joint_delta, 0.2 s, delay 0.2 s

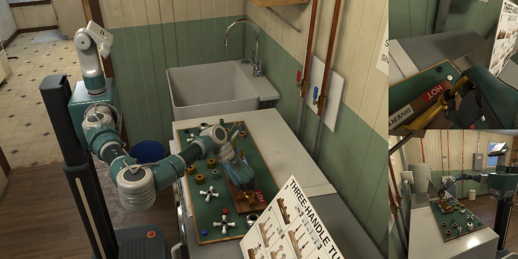R joints 92 71 -95 114 -130 85 -68, 545 -338 92, 23 13 -97, 48 -88 0, 8, tips 17 30 107, 18 62 108, 6 45 64, -10 42 57, -21 41 52. Torso joints 639. Base. Camera 296 -1163 903, 8 83 -55, 99 -13 -6

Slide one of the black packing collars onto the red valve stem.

R500499500499501500500503t500497500i500503500m500500500r500500500l500500500 B500500500
